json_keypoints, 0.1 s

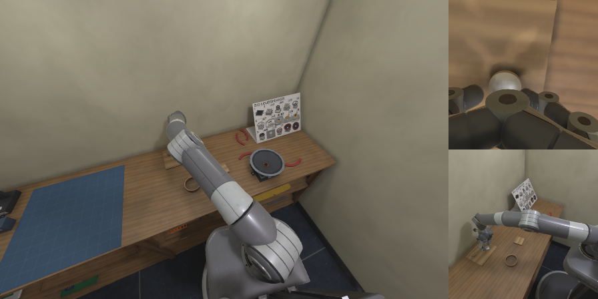R 746 255 49, 0 -2 -100, 21 -98 2, 38, tips 0 -57 172, 30 -49 56, 0 4 173, -30 -50 53. Base. Camera 16 141 864, 64 -13 -75, -20 -98 0
{"arm": {"points": [745.2, 258.0, 168.8, 739.6, 283.4, 48.2, 751.6, 226.9, 49.5], "thumb": [0.0, -57.3, 172.1], "index": [30.3, -49.1, 55.6], "middle": [0.0, 3.7, 173.4], "ring": [-30.3, -50.2, 53.0]}, "base": [0.0, 0.0, 0.000]}

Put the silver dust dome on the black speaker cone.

{"arm": {"points": [744.7, 258.4, 159.6, 739.6, 283.3, 38.6, 751.9, 225.7, 40.6], "thumb": [0.0, -58.6, 171.4], "index": [30.3, -10.2, 27.0], "ring": [-30.3, -8.2, 24.3]}}
